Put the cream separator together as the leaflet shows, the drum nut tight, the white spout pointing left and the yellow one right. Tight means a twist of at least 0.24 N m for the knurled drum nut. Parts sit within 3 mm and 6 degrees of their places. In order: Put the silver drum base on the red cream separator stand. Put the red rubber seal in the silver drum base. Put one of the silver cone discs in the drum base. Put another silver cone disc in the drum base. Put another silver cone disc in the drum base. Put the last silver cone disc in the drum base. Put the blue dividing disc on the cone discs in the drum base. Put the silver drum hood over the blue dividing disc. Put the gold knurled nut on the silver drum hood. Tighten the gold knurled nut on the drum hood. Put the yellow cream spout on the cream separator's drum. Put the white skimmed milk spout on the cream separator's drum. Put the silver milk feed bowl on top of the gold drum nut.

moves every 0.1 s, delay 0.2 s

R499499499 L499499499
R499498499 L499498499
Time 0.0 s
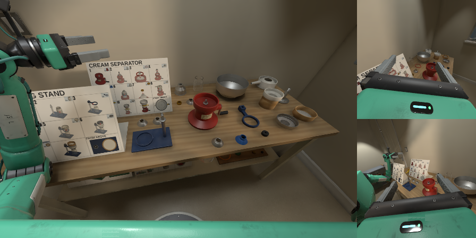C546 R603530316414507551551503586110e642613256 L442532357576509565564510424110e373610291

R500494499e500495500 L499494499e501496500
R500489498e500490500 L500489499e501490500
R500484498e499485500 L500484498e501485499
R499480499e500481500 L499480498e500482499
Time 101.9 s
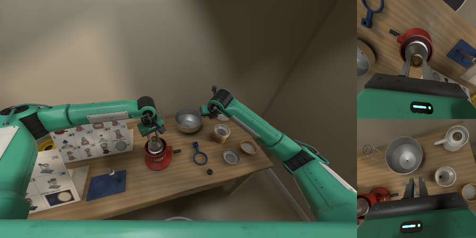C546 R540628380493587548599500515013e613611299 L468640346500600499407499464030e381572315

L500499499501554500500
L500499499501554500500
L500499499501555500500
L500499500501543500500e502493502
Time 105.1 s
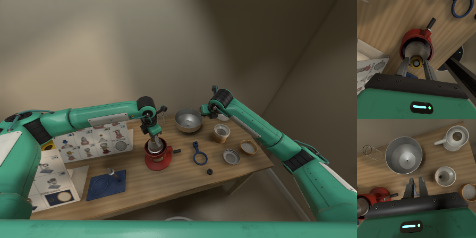C546 R540628380492587548599500515013e613611299 L468640346500600500575500434041e381580313

L500500499500447499500e502507499
L500499499500447499500
L500499499500447500500
L500499498500448500500
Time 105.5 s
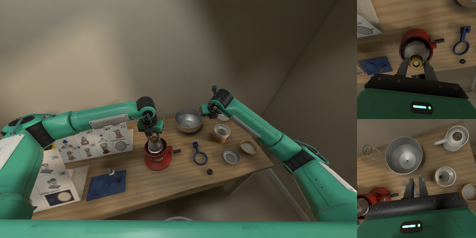C546 R540628380492587548599500515013e613611299 L468640346500600500600500506041e381583312

L500499499500448499500
L500499499500448499500
L500499499500459500500
L500500499499480500500
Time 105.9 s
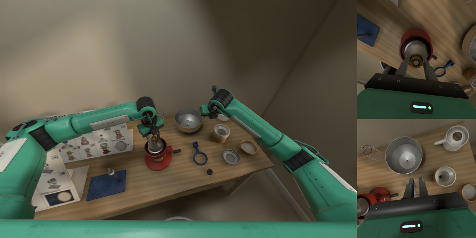C546 R540628380492587548599500515013e613611299 L468640346500600500567499575041e382588311

hold
L500499499500500500500
L500499498500500500481
hold
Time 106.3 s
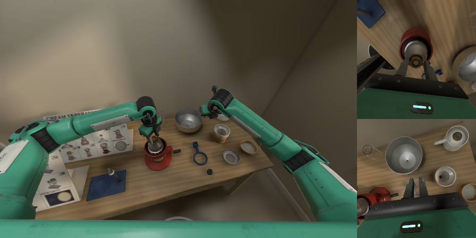C546 R540628380492587548599500515013e613611299 L468640346500600500552500585041e382589311

hold
hold
L500499499501512500500e500494502
L500499499501533501500
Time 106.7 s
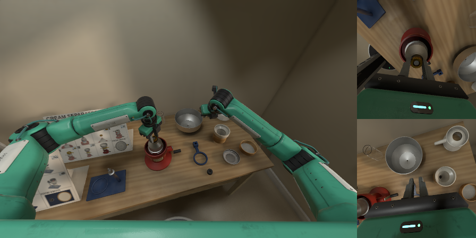C546 R540628380492587548599500515013e613611299 L468640346500600500552500585031e382589311

L500499499500547501500
L500499500500552501500
L500499500500553500500
L500499499501553500500
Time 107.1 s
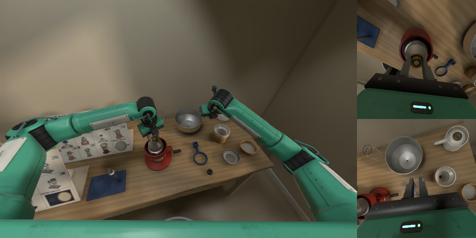C546 R540628380492587548599500515013e613611299 L468640346500600500592500540031e382585312

L500499499501552500500
L500499500501552501500
L500499500501552501500e501489504
L500499500501553501500
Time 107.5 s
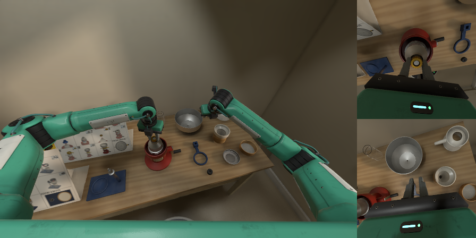C546 R540628380492587548599500515013e613611299 L468640346500600499593499464031e381582313

L500499500501553501500
L500499500501553501500
L500499500501552500500
L500499500501552500500
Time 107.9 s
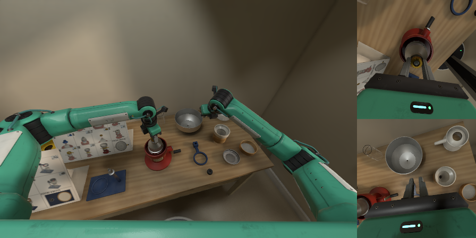C546 R540628380492587548599500515013e613611299 L468640346500600499540499408031e381578314

L500499500502553500500
L500499500502553501500e502491503
L500499500502552501500
L501499500501552500500
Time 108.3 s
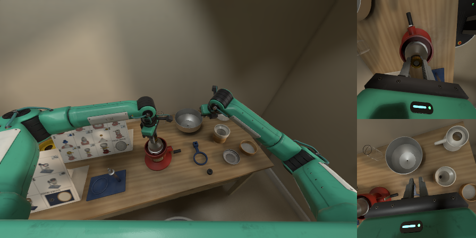C546 R540628380492587548599500515013e613611299 L468640346500600499463499407031e381575314

L501499500501553500500
L501499500501553500500
L501499500501553500500
L501499500501552500500
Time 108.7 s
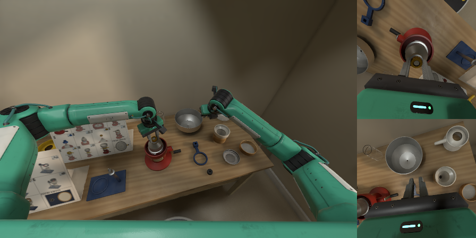C546 R540628380492587548599500515013e613611299 L468641346500600500408500460031e381573315

L501499500501552500500e501492502
L500499499501552500500
L500499499501552501500
L500499499501552501500
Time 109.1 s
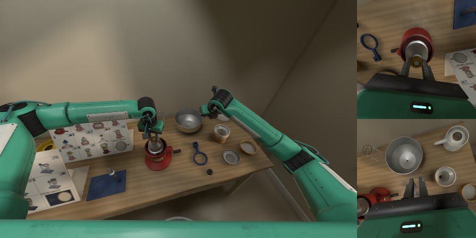C546 R540628380492587548599500515013e613611299 L468641346500600500407500536031e381570315

L500499500501541501500
L500499500501520500500
hold
hold
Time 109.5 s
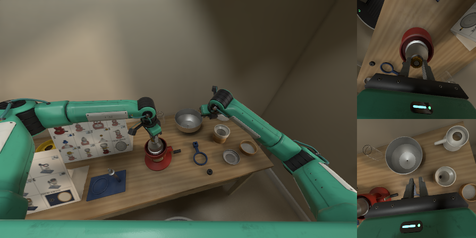C546 R540628380492587548599500515013e613611299 L468641346501600499441501581031e381569316

L500499500501500501515
L500499500501500501510
hold
hold
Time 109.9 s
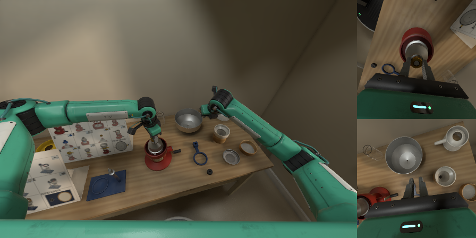C546 R540628380492587548599500515013e613611299 L468641346500600500441500581042e382568316

L500499498500496500500
L500499498500478500500
L500499499500459499500
L500500499500450499500e501504500
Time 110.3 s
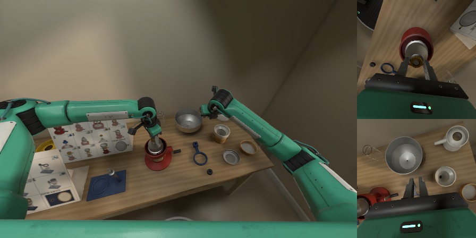C546 R540628380492587548599500515013e613611299 L468641346500600500431500572041e382569316

L500499499500448500500
L500499499500447500500
L500499499500447499500
L500499499500447499500
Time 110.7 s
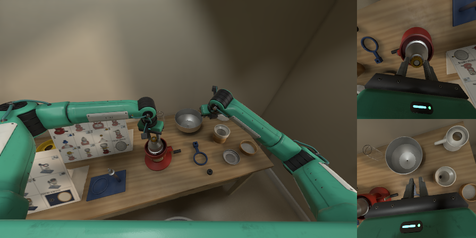C546 R540628380492587548599500515013e613611299 L468641346500600500400500504041e381571315

L500499498500448499500
L500499499500448499500
L500500499500448499500e502506500
L500500499500448500500
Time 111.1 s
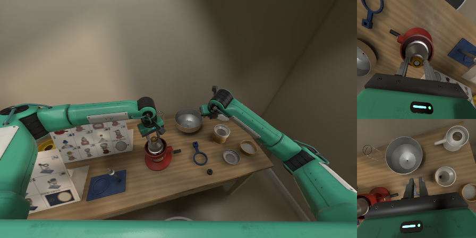C546 R540628380492587548599500515013e613611299 L468641346500600500427500432041e381574314

L500499499500448500500
L500499499500447499500
L500499499500447499500
L500499498500448499500e501506499
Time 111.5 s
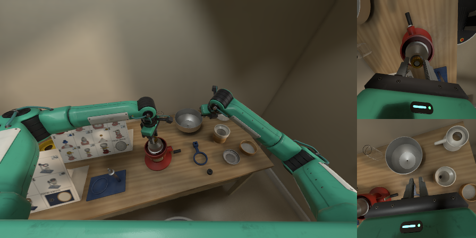C546 R540628380492587548599500515013e613611299 L468640346500600500496500400041e381577314

L500499499500448499500
L500500499500448500500
L500500499500448500500
L501499499500447499500
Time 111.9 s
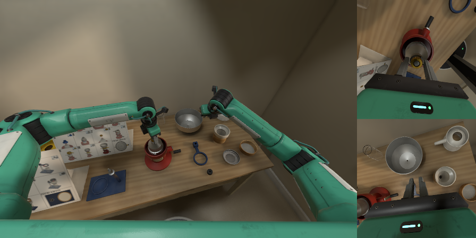C546 R540628380492587548599500515013e613611299 L468641346500600500568500426041e381580313

L500499499500447499500e501506499
L500499499500448500500
L500499499500448500500
L500499498500448499500
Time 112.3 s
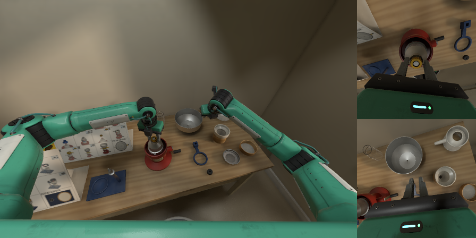C546 R540628380492587548599500515013e613611299 L468641346500600500600500496041e381583312

L500499499500447499500
L500500499499447500500
L500499499499452500500
L500499499500470500500
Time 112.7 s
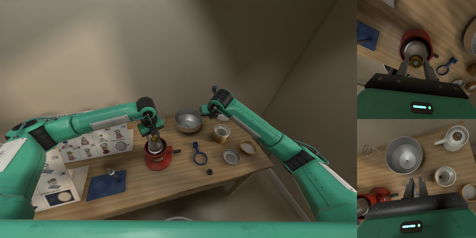C546 R540628380492587548599500515013e613611299 L468641346500600500573500568041e382588311

L500499499501489500500
hold
L500499499500500500482
hold
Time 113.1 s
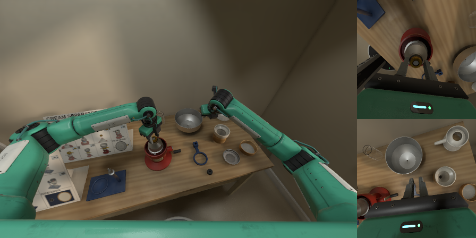C546 R540628380492587548599500515013e613611299 L468641346500600500552500585041e382589311

hold
L500500499
L500500499500504500500
L500500499500522500500e500492503
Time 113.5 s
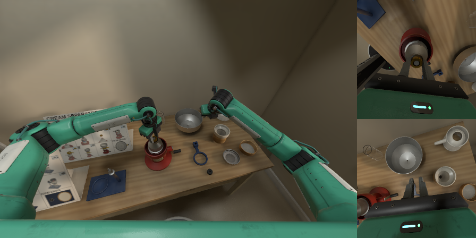C546 R540628380492587548599500515013e613611299 L468640346500600500552500585031e382589311

L500500499500542500500
L500500499500551501500
L500500499501552501500
L500500500501552501500
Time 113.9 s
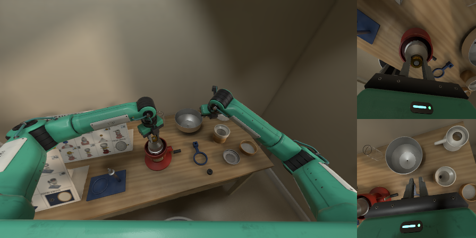C546 R540628380492587548599500515013e613611299 L468641346500600500587500549031e382586312

L500500500500553500500
L500500500500552500500
L500500499501552501500
L500500499501553501500
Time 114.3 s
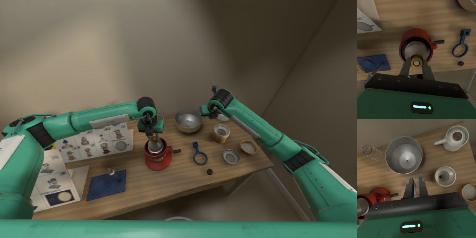C546 R540628380492587548599500515013e613611299 L468641346501600499596499473031e381582313

L500499500501553501500e501488504
L500499500501552501500
L500499500501552501500
L500499500501553501500
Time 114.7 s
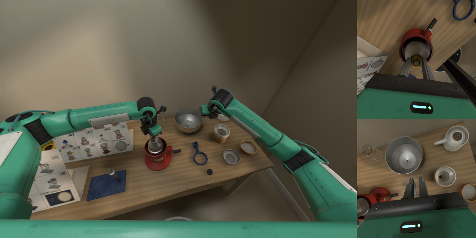C546 R540628380492587548599500515013e613611299 L468641346500600499549499413031e381578314

L500499500501553500500
L500499500501553500500
L500499500502552500500
L500499500502552500500
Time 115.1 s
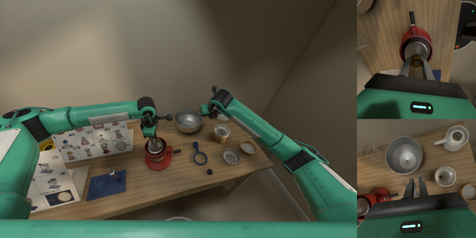C546 R540628380492587548599500515013e613611299 L468641346500600499473499404031e381576314

L501499500502553500500
L501499500501553500500e502491503
L501499500501552500500
L501499500501552500500
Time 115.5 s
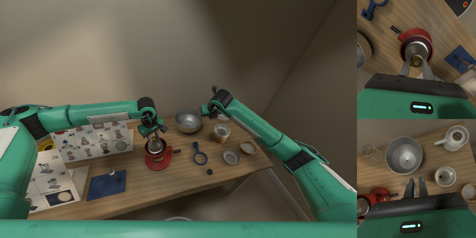C546 R540628380493587548599500515013e613611299 L468641346500600499413500451031e381573315

L501499500501553500500
L501499500501553500500
L501499499501552500500
L500499499501552500500
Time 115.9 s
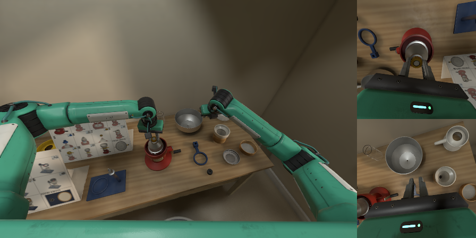C546 R540628380493587548599500515013e613611299 L468641346500600499404500527031e382570315

L500499500501549500500e502493502
L500499500501531500500
hold
hold
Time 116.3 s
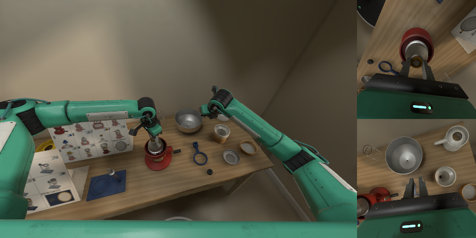C546 R540628380492587548599500515013e613611299 L468641346500600499440501580031e382568316

hold
L500499500501500500515
L500499500501500500510
hold
hold
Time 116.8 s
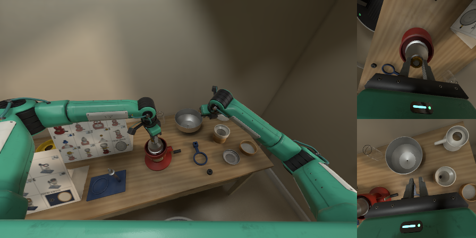C546 R540628380492587548599500515013e613611299 L468641346500600499441501581043e382568316

L500499498501488500500
L500499498500467500500
L500499499500453500500
L500500499500448500500
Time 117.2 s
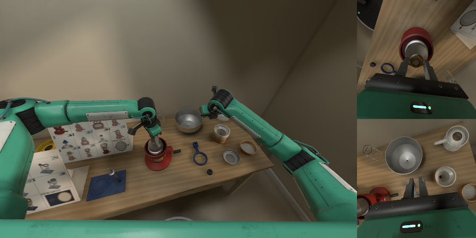C546 R540628380492587548599500515013e613611299 L468641346500600500431500572041e381569315

L500500499500448499500
L500499499500447499500e499505499
L500499498500448499500
L501499499500448499500
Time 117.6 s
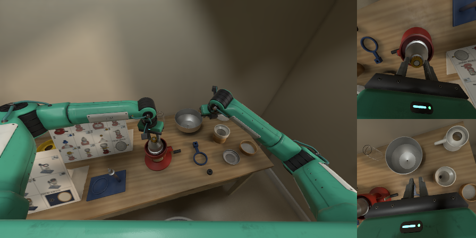C546 R540628380492587548599500515013e613611299 L468641346500600500400500504041e381571315

L500499499500447499500
L500499499499447500500
L500500498499448500500e501505500
L500499499500448499500
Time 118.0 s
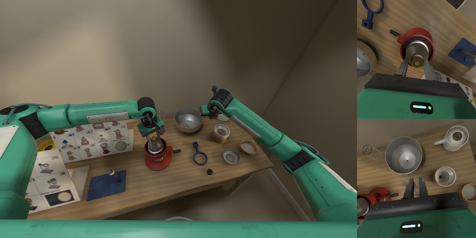C546 R540628380492587548599500515013e613611299 L468641346500600500427500432041e381574314

L500499499501447499500
L500499499500447500500
L500499499500448500500
L500499499500448499500
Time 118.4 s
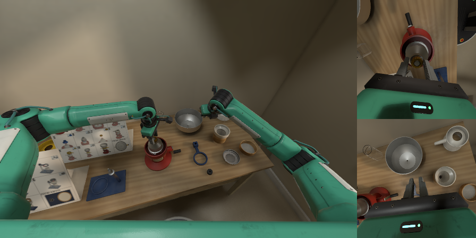C546 R540628380492587548599500515013e613611299 L468641346500600500497500400041e381577314

L500500499500447499500e501506499
L500500499500447499500
L500499499500448500500
L500499499500448500500
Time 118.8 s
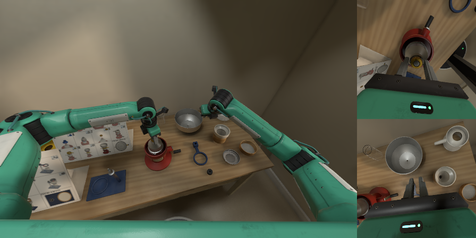C546 R540628380492587548599500515013e613611299 L468641346500600500568500427041e381580313

L500499499500448500500
L500499499500448499500
L500500498500447499500
L500499499500447500500e502508499
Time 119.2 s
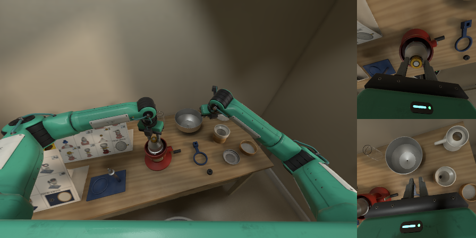C546 R540628380492587548599500515013e613611299 L468641346500600500600500496041e381584312

L500499499500448500500
L500499499500448499500
L500500499500459499500
L500500499500480500500
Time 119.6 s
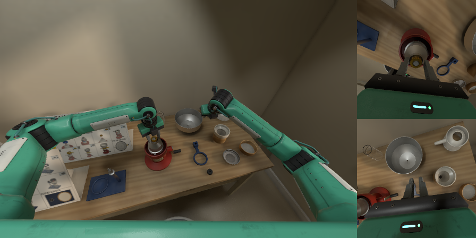C546 R540628380492587548599500515013e613611299 L468641346500600500573500568041e382588311

L500499499
hold
L500499499500501500482
hold
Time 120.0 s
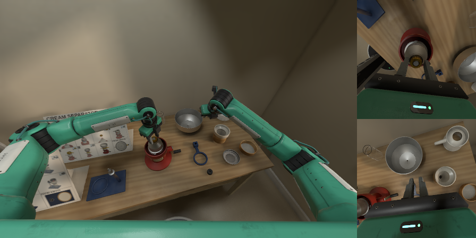C546 R540628380492587548599500515013e613611299 L468641346500600500552500585041e382589311

hold
hold
L500499499500512500500
L500499499500532500492
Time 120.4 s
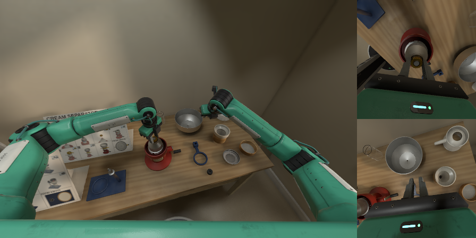C546 R540628380492587548599500515013e613611299 L468641346500600500552500585031e382589311

L500499499500547501500e501488505
L500499499501552501500
L500499499501552501500
L500499500500552500500
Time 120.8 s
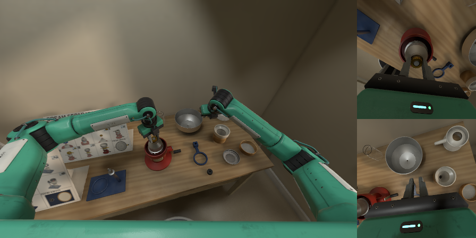C546 R540628380492587548599500515013e613611299 L468641346500600500587500549031e382585312

L500499500500552501500
L500499499501552501500
L500499499501553500500
L500499499500553500500
